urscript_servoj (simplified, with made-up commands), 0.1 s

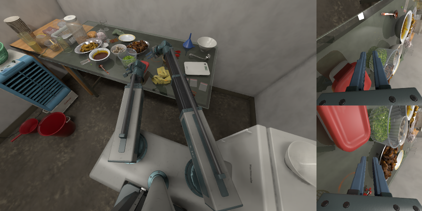R joints -31 189 190 39 -57 41, 770 402 101, 20 74 -65, 30 58 76, 14. L joints 19 2 41 -40 -57 -24, 552 476 101, 34 68 -65, 15 64 75, 14. Torso joints 517. Camera 23 24 700, 46 17 -87, 35 -94 0
right: servoj([-0.5331, 0.189, 0.190, 0.6878, -0.9909, 0.7191])
right: rq_move(209)
left: servoj([0.3274, 0.002, 0.041, -0.6918, -0.9991, -0.4273])
left: rq_move(209)
set_torso([0.517])

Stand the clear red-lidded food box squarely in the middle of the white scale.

right: servoj([-0.5397, 0.196, 0.196, 0.5933, -1.0613, 0.7713])
left: servoj([0.3373, 0.009, 0.047, -0.5826, -1.0468, -0.4892])
